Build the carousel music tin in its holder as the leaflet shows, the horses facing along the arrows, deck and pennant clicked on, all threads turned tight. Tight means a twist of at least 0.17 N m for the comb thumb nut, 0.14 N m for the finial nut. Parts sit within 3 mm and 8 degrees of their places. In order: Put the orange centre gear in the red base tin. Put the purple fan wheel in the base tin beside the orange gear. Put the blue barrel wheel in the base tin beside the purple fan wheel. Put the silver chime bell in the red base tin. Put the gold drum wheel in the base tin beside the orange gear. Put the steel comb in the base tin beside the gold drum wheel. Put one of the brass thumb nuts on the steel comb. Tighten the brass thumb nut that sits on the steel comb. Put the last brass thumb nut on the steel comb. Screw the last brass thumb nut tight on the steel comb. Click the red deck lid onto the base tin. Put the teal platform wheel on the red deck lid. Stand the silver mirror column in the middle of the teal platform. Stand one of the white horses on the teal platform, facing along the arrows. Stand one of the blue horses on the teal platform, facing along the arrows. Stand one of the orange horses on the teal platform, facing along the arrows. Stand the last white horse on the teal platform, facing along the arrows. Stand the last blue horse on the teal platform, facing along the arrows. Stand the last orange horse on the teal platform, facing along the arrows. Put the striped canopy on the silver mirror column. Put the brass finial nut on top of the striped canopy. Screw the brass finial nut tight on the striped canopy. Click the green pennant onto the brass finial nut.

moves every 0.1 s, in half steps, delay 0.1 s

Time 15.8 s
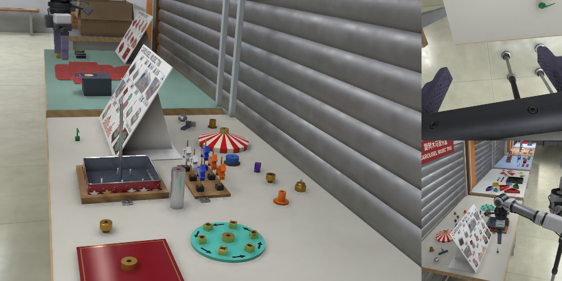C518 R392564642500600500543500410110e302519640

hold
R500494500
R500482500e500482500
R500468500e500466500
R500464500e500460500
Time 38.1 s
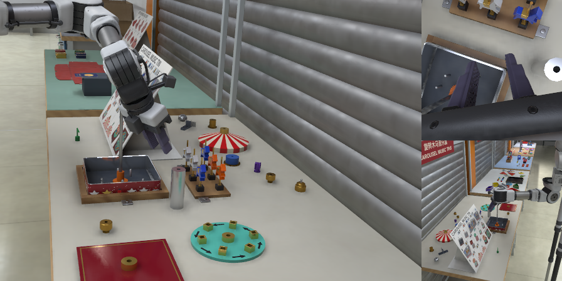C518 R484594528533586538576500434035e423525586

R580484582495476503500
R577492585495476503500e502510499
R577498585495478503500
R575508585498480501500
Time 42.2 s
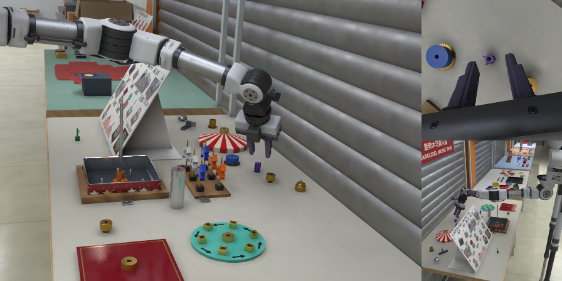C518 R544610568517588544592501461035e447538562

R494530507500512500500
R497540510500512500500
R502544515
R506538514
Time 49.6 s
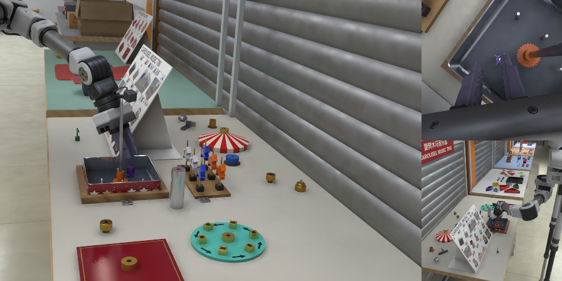C518 R462608550544588484464501407023e364530608

R557444546501442498500
R564446544500438500500
R572450540500438500500e576500497
R574458538500438500500e585502494
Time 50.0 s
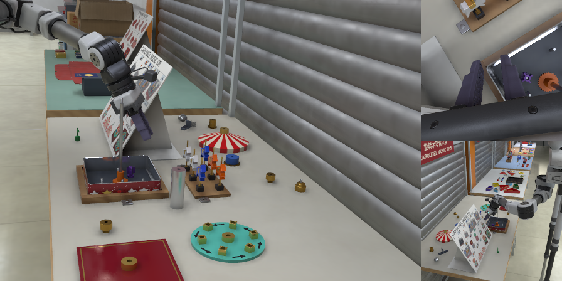C518 R473597559548588502503501400025e371528608

R575468535499438502500
R578476533499438504500
R581488530496438505500
R583498529496438505500
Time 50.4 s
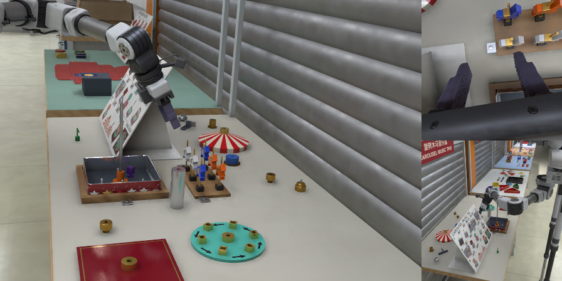C518 R488590566541589521544500410055e389528606

R583510529494438505500
R584518527494440507500e601524453
R582528526492440506500e596530449
R581538524490440505500
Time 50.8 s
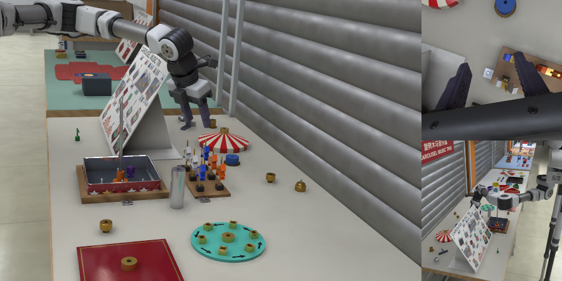C518 R504591571525591532578500437055e410530598

R578548527488440505500
R573548528489440503500
R563554527489442501500
R555550525490448499500
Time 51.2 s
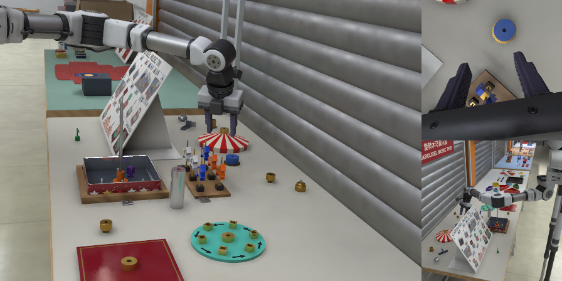C518 R519600576507595531597501475055e428536586

R540540520492460500500
R525528516494474498500
R512514510499488498500
hold
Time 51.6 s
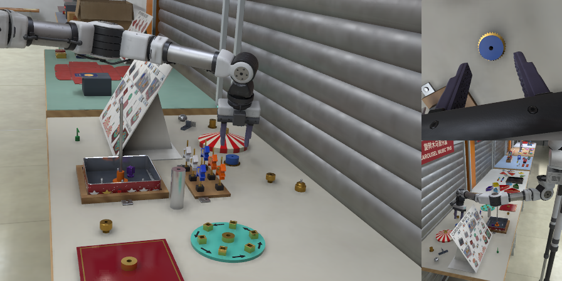C518 R527608580498596526600501504055e439541574

hold
hold
Re500490500
Re504472499
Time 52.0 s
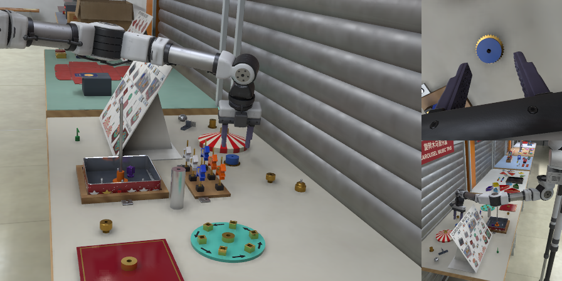C518 R528609580498596527600501506055e439541574

R500500500e509456498
R498502499499500502500e508450494
Re509448490
R499498502
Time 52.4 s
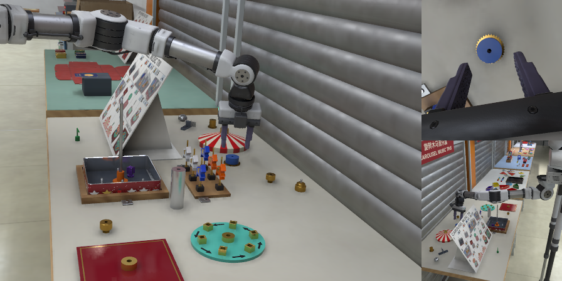C518 R528609580498596527600501505055e440534573

hold
R498502499e516450480
R498502501500498500500e517428470
Re518434466
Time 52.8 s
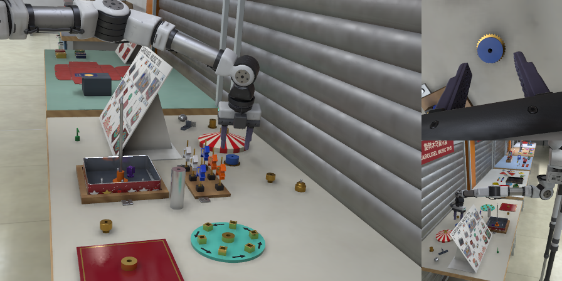C518 R528610580498596527600501505055e442527571

Re514466475
hold
hold
hold
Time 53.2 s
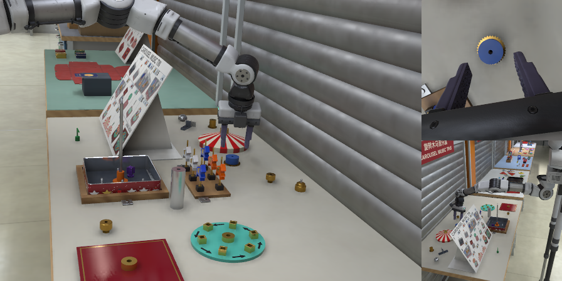C518 R528609580498596527600501506055e445517566

hold
R499508504
R498518506
R497534510e500532508
R499544512e499546510
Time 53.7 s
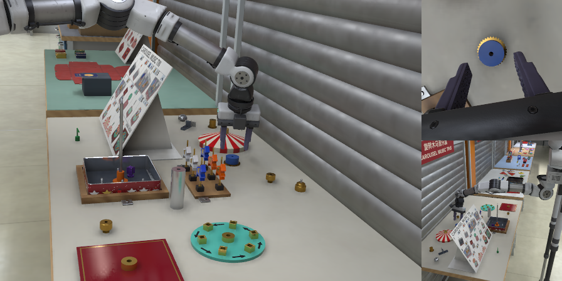C518 R528612581498596527600501505055e445520566

R499546512e495548511
R500538508e498542508
R500524506
R500514506
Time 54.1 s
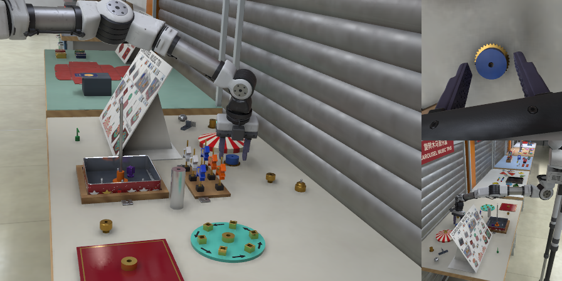C518 R527620583498596527600501506055e444528568

Re497512503
R500502500
hold
R500500500500500500460
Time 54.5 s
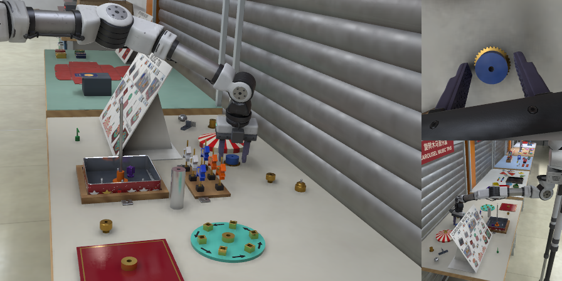C518 R527621584498596527600501506055e444530568

R500500500500500500460
R500500500500500500460
hold
R500500500500500500460
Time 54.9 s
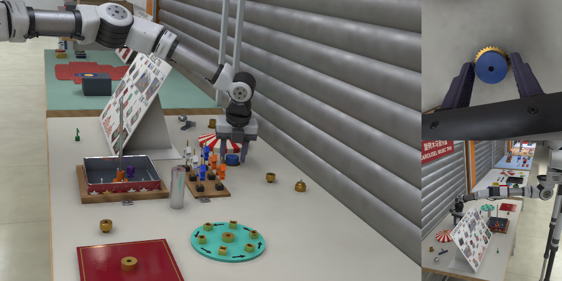C518 R527621584498596527600501506040e444530568

R500500500500500500490
R500500500500500500490
R500500500500500500490
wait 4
R500490500500502500500
R496478501500504500500
R481458501500516500500
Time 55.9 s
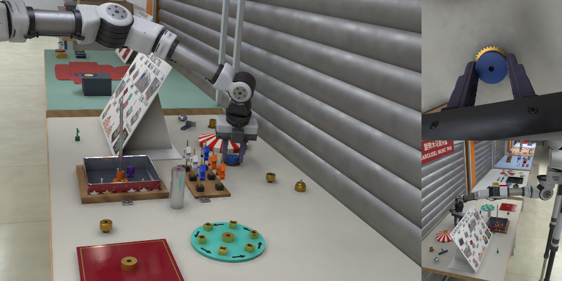C518 R527621584498596527600501505036e444530568

R465444498500528500500
R446434492500544500500
R435434481500554500500
R429438471502560501500
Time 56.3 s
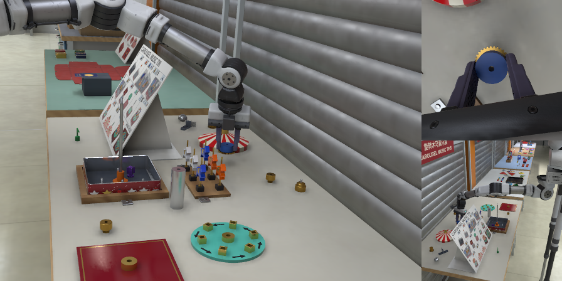C518 R521610583503596527599500487036e436518577

R430444463504562501500e420440554
R431454457504564499500e418456551
R431462457505564497500e416478552
R431470459506564495500e415484548
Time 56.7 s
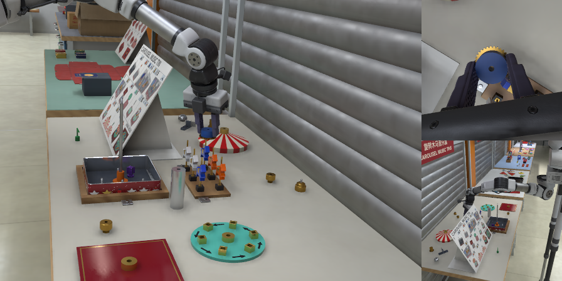C518 R508599577515595525585500447036e420504588

R430476461506562493500e413504549
R429484467506562493500e410502544
R425492470504562493500
R422500473502562494500
